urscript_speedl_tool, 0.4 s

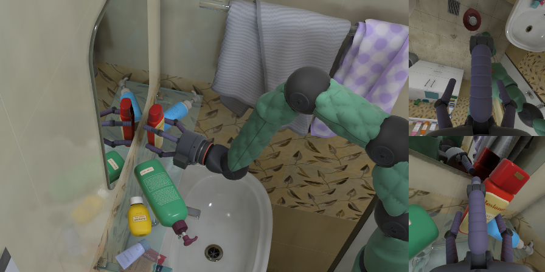R -67 1135 871, -89 4 45, 19 -87 45, 82. L 163 939 224, 0 100 0, -55 0 83, 102. Camera 1217, 5 80 60, 100 -7 0

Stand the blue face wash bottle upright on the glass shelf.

speedl(in_tool([0.001, 0.000, 0.000, 0.00, 0.00, 0.00]), a=5) # right
rq_move(23) # right
speedl(in_tool([0.000, 0.000, 0.000, 0.00, 0.00, 0.00]), a=5) # left
rq_move(0) # left
